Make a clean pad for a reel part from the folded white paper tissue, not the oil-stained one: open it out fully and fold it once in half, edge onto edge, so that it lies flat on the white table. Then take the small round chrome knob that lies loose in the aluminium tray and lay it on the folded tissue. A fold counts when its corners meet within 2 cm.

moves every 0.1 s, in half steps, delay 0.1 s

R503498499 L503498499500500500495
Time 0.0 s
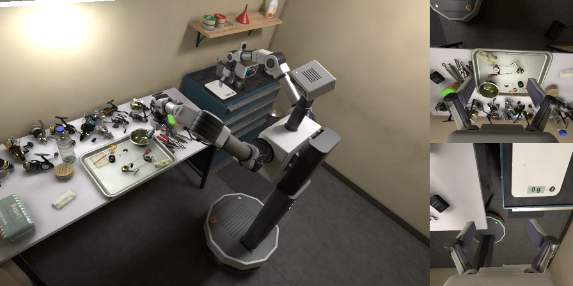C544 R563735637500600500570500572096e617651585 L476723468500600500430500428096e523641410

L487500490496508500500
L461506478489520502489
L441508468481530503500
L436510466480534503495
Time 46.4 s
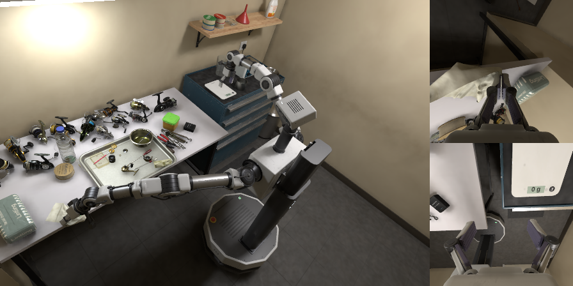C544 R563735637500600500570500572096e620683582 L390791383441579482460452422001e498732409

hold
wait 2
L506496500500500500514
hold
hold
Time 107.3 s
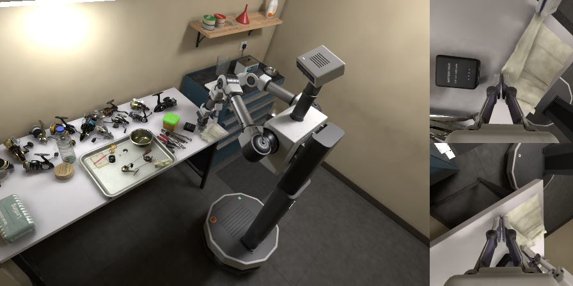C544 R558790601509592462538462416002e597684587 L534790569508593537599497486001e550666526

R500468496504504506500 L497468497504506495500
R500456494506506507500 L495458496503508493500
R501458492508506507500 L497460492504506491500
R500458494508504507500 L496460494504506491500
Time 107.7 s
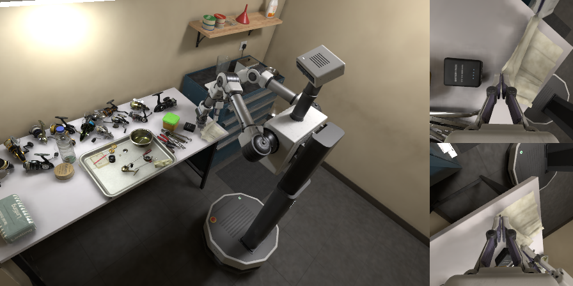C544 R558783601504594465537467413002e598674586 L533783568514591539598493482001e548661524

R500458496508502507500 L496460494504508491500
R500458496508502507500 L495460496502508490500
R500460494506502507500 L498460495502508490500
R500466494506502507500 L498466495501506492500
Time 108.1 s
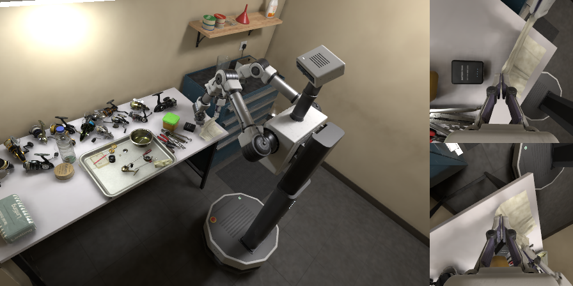C544 R557776600499595470537473411002e598665583 L532776568521590539597488478001e546657521

R500474496 L500476496502506494500
L501488498
R501494498500500500500
hold
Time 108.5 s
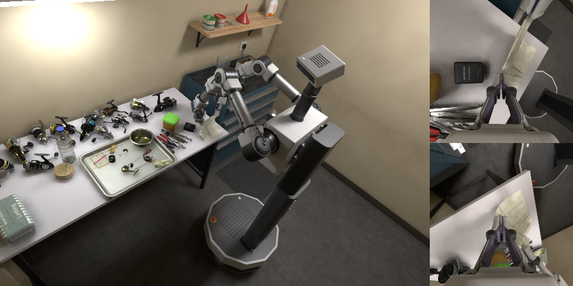C544 R557772600496596472537475411002e599660581 L531772567525588540596485475001e545654519

hold
L501498496
hold
hold
hold
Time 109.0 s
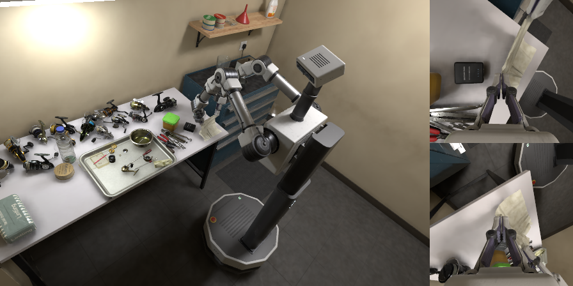C544 R557772600496596472537476411002e599659581 L531772567525588540596485475001e545654519

L503498499
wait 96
R511476487501500503500 L509476488505500498500
R523454475 L514454480509502493500
R530438467503500503500 L522440472512502492500
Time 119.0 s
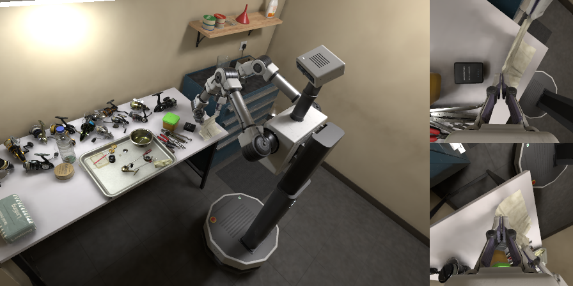C544 R558770599495596473538476410002e600654579 L532770567525587541595484475001e545650518

R533442466 L525442469512502492500
R534448464499500502500 L527448470512502492500
R536454463499500502500 L529454469511502494500
R538458459 L533458466510500495500
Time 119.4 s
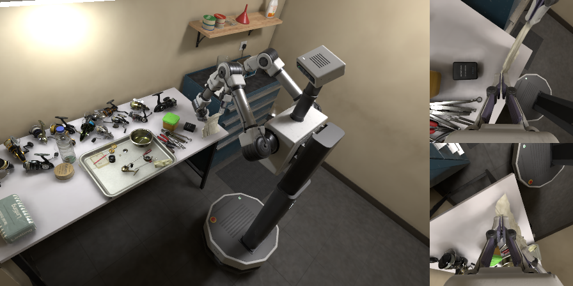C544 R564760593493596474538478410002e602644574 L536760562530583547594482472001e547643515

R540460458501500503500 L534460462510498495500
R536466463 L531468465
R526476472 L523478475505500498500
R512488485 L511488487
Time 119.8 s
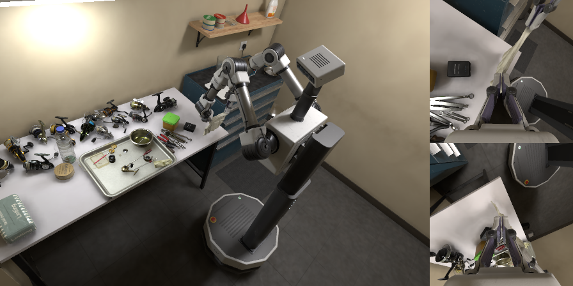C544 R571752585491596475538480410002e605633566 L542752555531579553594482472001e550636511

R504496495
hold
hold
L503498497
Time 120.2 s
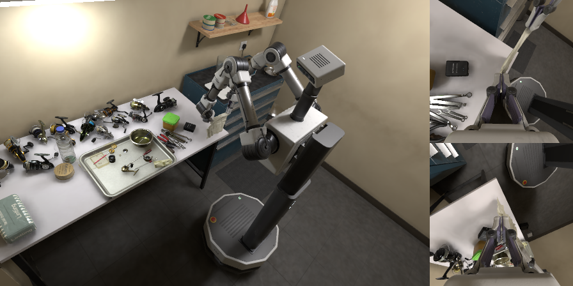C544 R572751583492596474538479410002e605632565 L543751554532578554594481472001e551634511

hold
hold
hold
hold
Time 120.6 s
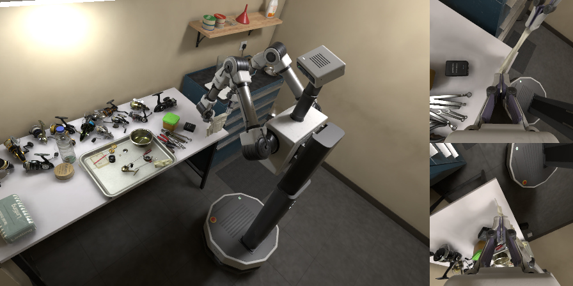C544 R573750583492596474538479410002e605632565 L544751553532578554594482472001e551634511

hold
hold
hold
hold
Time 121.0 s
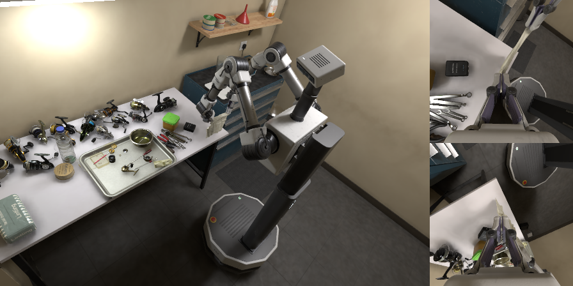C544 R572751583492596474538479410002e605632565 L543751553532578554594481472001e551634511

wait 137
R514510486499502502500 L504520495501500498500
R522522476497502501500 L507540492503500499500
R520528478 L504550495503498499500
R506526490496500500500 L497544501500498500500
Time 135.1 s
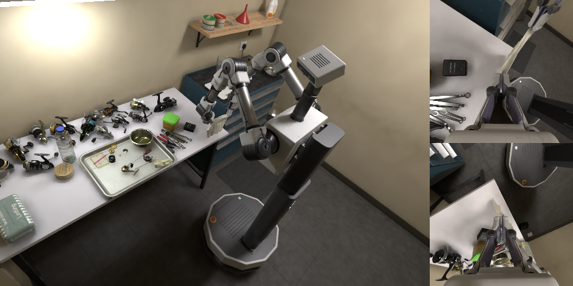C544 R575753581491596474538479410002e605632565 L544755553532577554594481471001e549638512

R491524505498500499500 L489534511496498500500
R479522522499500497500 L484524519493500502500
R471522531 L477520525491498501500
R466522536501500498500 L475518527491498501500
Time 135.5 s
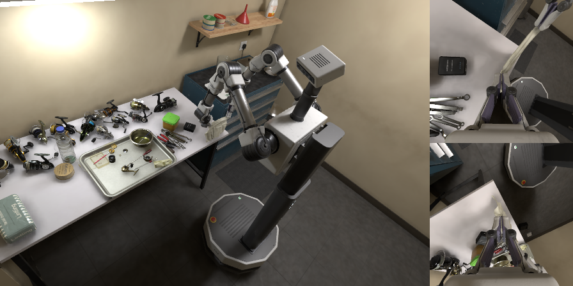C544 R573758582492596472538477410002e603637568 L542762555532579553594480473001e545644514

R466522538501498498500 L474518528492498499500
R466522536501500498500 L474518528492498499500
R467526534501500498500 L475520527491498501500
R468530533501500496500 L475522525491500501500
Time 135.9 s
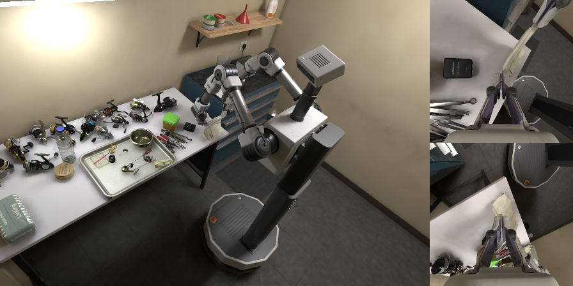C544 R566763590494596471538476411002e601645574 L537766561532581548594478475001e543649515

R469534531501500496500 L475524525489500500500
R469536529501502498500 L473526526489498500500
R470538527501502498500 L475526525489498500500
R472538528501502498500 L475526525491498501500
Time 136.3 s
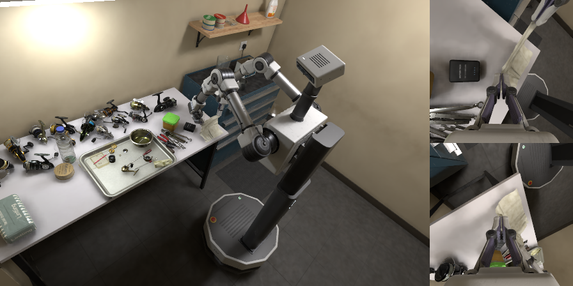C544 R559770596497596471537474411002e599656579 L531771566532585542594476477001e540655517

R473540526501502496500 L475526525492498499500
R473540524 L477526525492496499500
R473544524503502497500 L477526525490494498500
R473544524503502497500 L477524525490494498500
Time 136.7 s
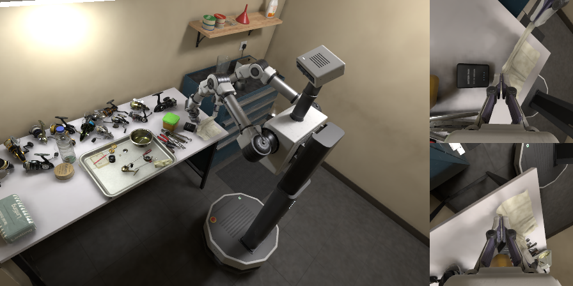C544 R554778602499596471535473410002e597668583 L526777572533587537594473480001e537664518

R473542524503500497500 L477522525494496498500
R474540522505500498500 L477518525497498497500
R478534517 L482514519
R482524512504500500500 L487508512
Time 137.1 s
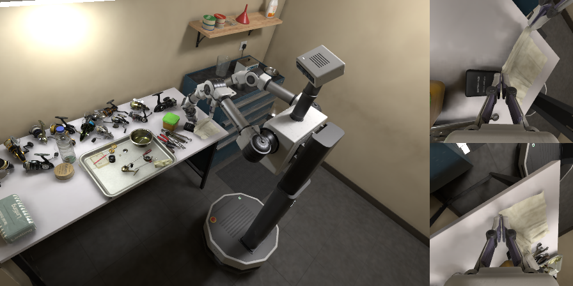C544 R547788608502596474534475409002e596687585 L520782578534588533594470484001e534675519

R491510505 L493502506
hold
R503498497
hold
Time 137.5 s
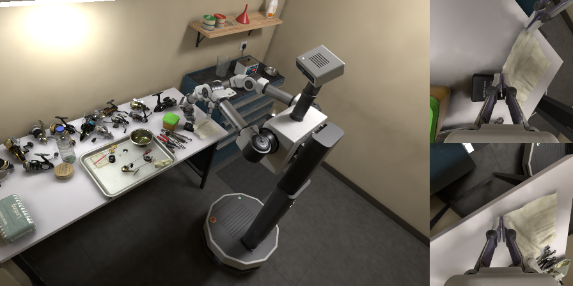C544 R545790609502597475534476409002e596690585 L519783579534588533594470484001e533677519

hold
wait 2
L503498499501500498500
hold
hold
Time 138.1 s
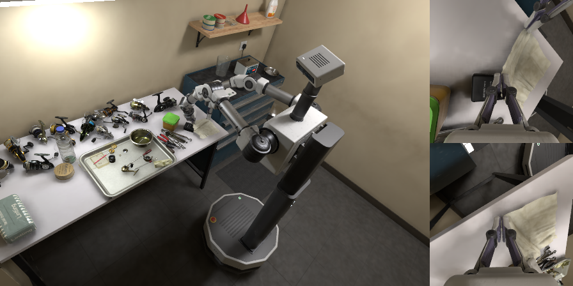C544 R545790609502597475534476409002e596690585 L519783580534588533594470484001e533677519

hold
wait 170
R503498499500500500513
hold
hold
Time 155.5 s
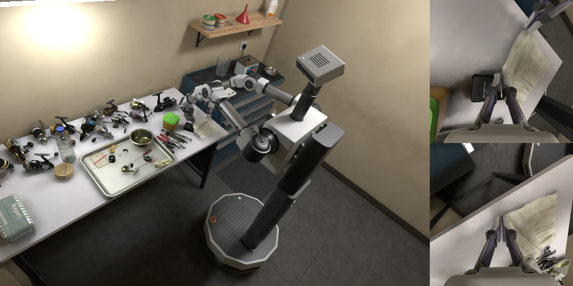C544 R545790609502597475534476409006e596690585 L519783580534588533594469484001e533677519

hold
R503490497501498503500
R504466501503496508500
R503446497506492513500
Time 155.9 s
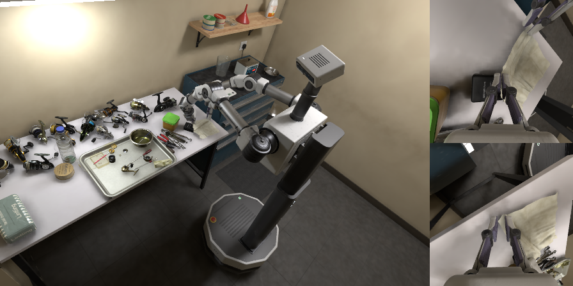C544 R545790609502597475535476409015e596689585 L519783580534588533594469484001e533677519

R505444476506490522497
R509460450504486529494
R511478429500482532500
R513492417499480530500
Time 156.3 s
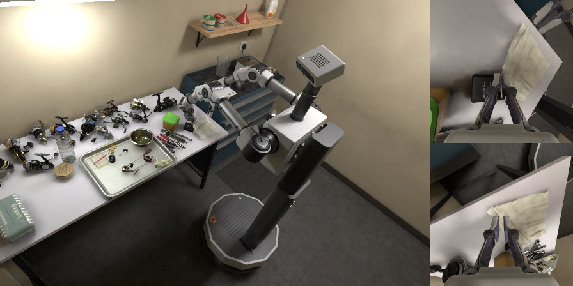C544 R546780604487597478545486412007e596668581 L519783580534588533594469484001e533677519

R515504413497480529500
R513514413496480526493
R509528417496482522500
R502540428495484517500
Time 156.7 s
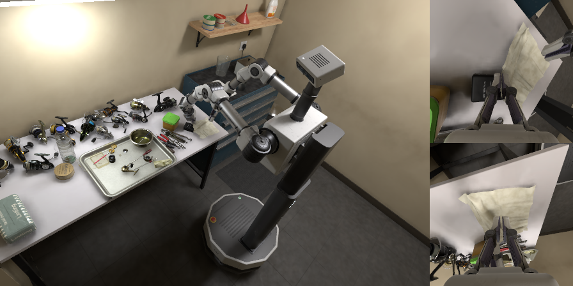C544 R549781589474593475557494418000e594662576 L519783580534588533594469484001e533677519

R500544444495486513500
R501542464497490507500
R500534483
R504526491
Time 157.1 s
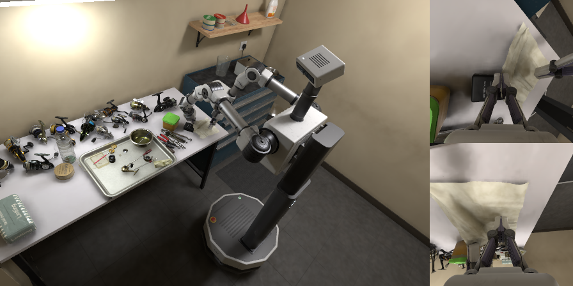C544 R549789578468590471565498424000e591668573 L519783580534588533594469484001e533677519

R514512491499500502500 L503496499
R523502485
R526500482
R526502482
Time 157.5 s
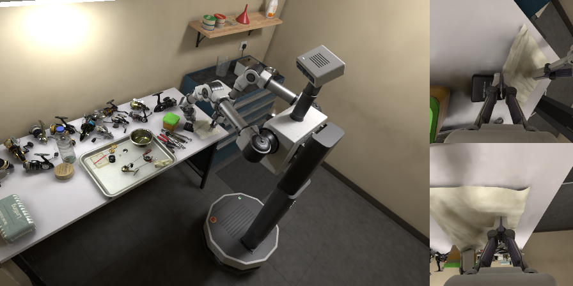C544 R551793576467590470565499424000e591670573 L519783580534588533594469484001e533677519

R526502482
R524500483
R516500487
hold
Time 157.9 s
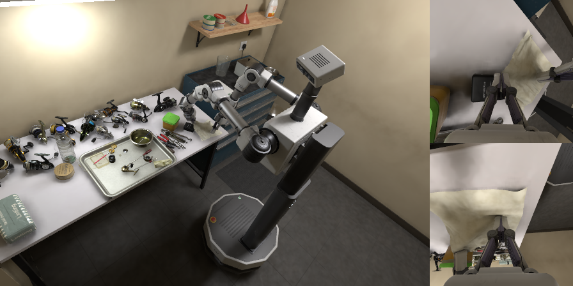C544 R555793573467590470565499424000e590669572 L519783580534588533594469484001e533677519

hold
hold
hold
hold
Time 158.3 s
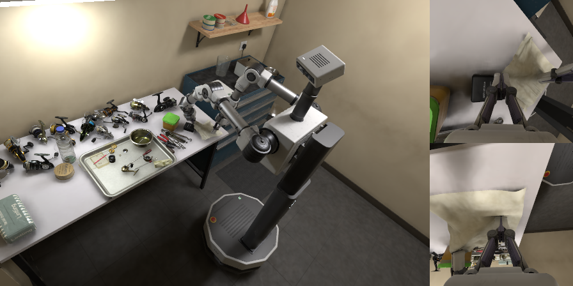C544 R556793573467590470565499424000e590668572 L519783580534588533594469484001e533677519

hold
hold
hold
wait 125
R511500498 L514500497504500506500
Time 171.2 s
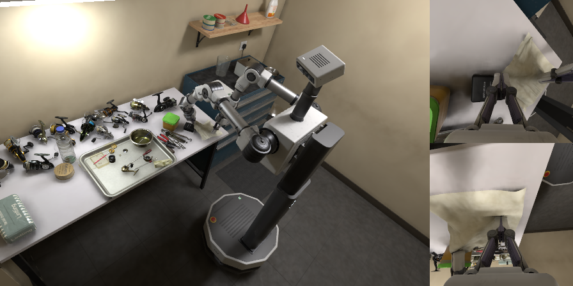C544 R556793573467590470565499424000e590669572 L519783580534588533594469484001e533677519

R522500498 L524500494506500513500
R530500499 L531498493508498518500
R533500498 L532500491508498518500
R537500498 L534508490507498520500
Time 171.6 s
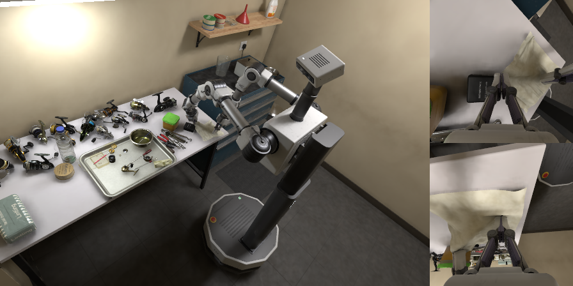C544 R559793573467590470565499424000e591668573 L522783579528589536596477483001e537672520

R541500495 L534518490507496520500
R536500497 L528526489503494519500
R527500498 L519532490501494513500
R517500500 L513530494502498507500
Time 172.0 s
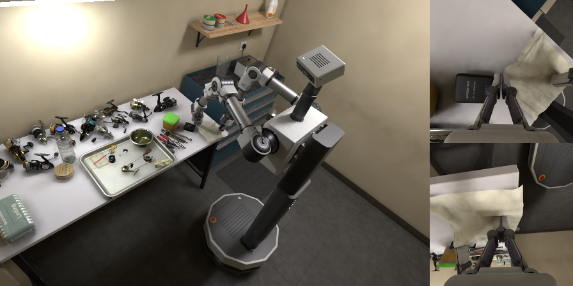C544 R566793572467590470565499424000e593666576 L529788577514590541599491486001e545670525

R511496504500500500510 L508526497
R502472518501500498506 L503516497
R491448533503500499509
R479444554505500498500
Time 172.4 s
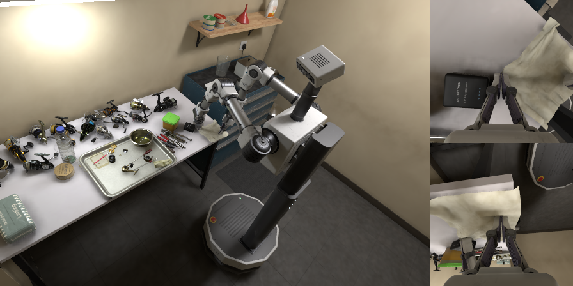C544 R568791574468590470565498424008e594665578 L530792577512590541599493486001e545673525

R473458569505500498506
R469476585
R468490586503500499500
R471504579
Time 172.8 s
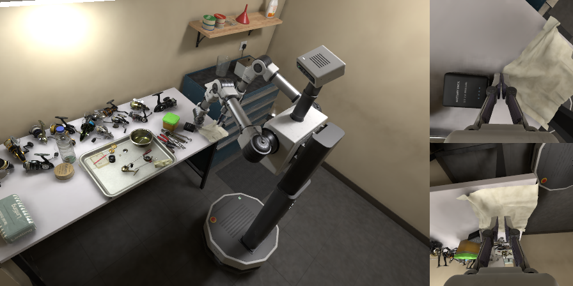C544 R563782587469591473565500424012e599659582 L530792577512590542599493486001e545673525

R474508565
R485506537
R496502511502500501503
hold
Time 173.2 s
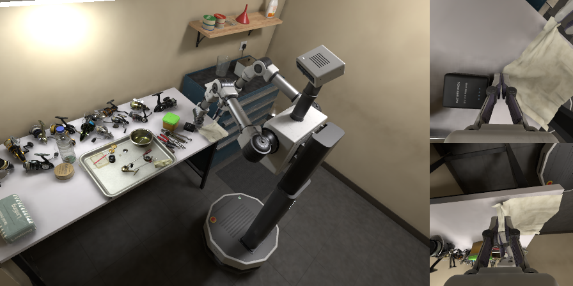C544 R558784601469591473565499424012e603665589 L530792577512590541599493486001e545673525

R501498496
hold
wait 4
R500498496
L502498494
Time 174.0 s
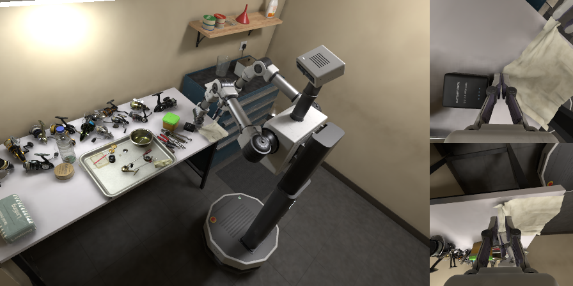C544 R557784601469591473565500424015e603665589 L530792577512590541599493486001e545673525

hold
L501498496
hold
hold
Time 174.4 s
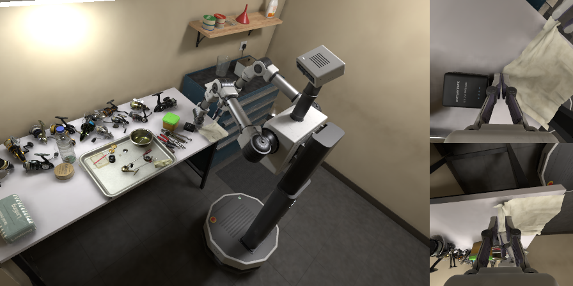C544 R557784601469591473565500424015e602665589 L530792577512590542599493486001e545673525

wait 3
R508510484500494500511
R515524474500490500500
R513534477500492500500
R506532490500496500500
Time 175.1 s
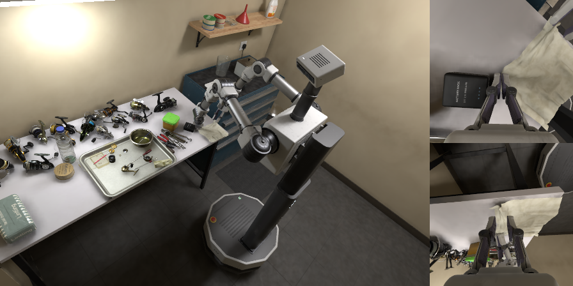C544 R559787598470591472569500427026e601667589 L530792577512590541599493486001e545673525

R503526497
R503520497
R501510498
R501504498500500500509
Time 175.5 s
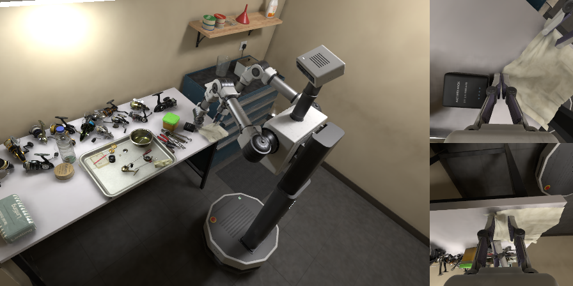C544 R559792598471591472569500428026e601671589 L530792577512590541599493486001e545673525

R498500499
R497500501500500500517
R495500502
R494500504502500501511
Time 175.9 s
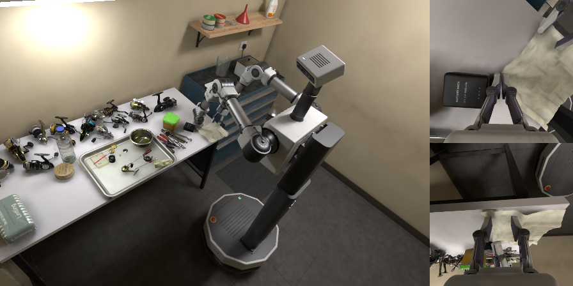C544 R559793598471591471569500428044e601672590 L530792577512590542599493486001e545673525

R494500504
R494500504
hold
R498500499
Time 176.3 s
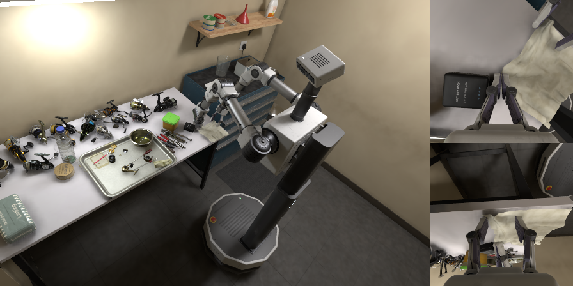C544 R557793599471591472569500428055e601673590 L530792577512590541599493486001e545673525

hold
hold
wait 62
R501484498
R500468500500504500490
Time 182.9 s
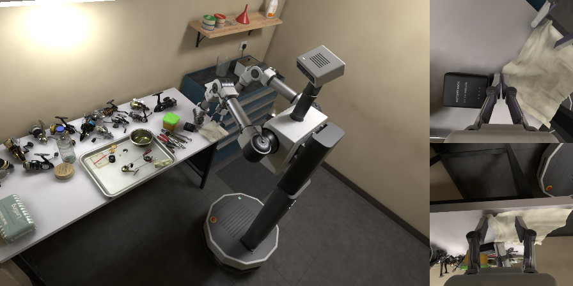C544 R557793599471591472569500428055e601673589 L530792577512590542599493486001e545673525

R498458510500516500489
R497464518501528498481
R496476522503536497500
R493488519503536497491
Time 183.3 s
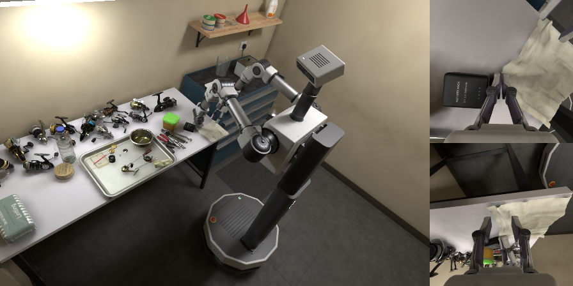C544 R556787602468592475562500421033e602667589 L530792577512590542599493486001e545673525

R495498513501536496500
R496502511501534498500
R499504504501522498500
hold
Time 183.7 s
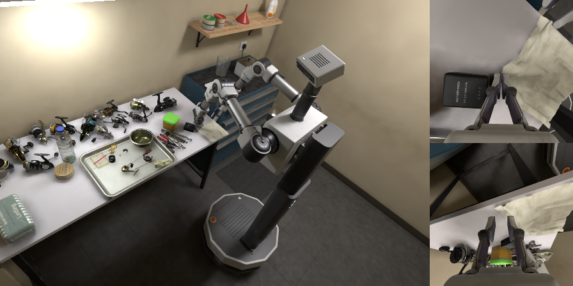C544 R555786606465592485538500408024e601666588 L530792577512590541599493486001e545673525

hold
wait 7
R503498499
hold
hold
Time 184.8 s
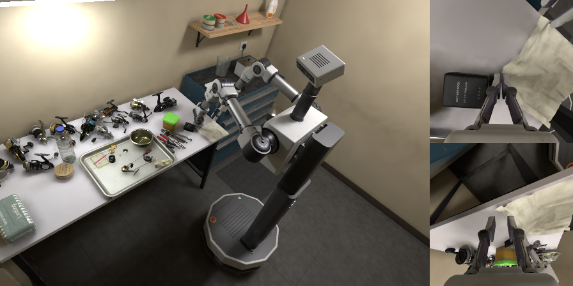C544 R555786605465593486537500407024e601666588 L530792577512590541599493486001e545673525

R501498496
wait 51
R502508501
R500518504
R500526504
